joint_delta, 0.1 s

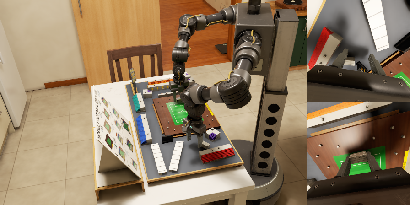R joints 88 -24 -114 73 -67 5 73, 418 136 77, 0 0 -100, -91 -42 0, 45. L joints 105 86 -134 126 -65 -15 0, 283 501 79, 0 0 -100, 81 -59 0, 62. Torso joints 737. Base. Camera 147 1646 1090, 23 -80 -56, -97 -24 -6

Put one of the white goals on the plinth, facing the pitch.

R494498495494503497497490 B500500500
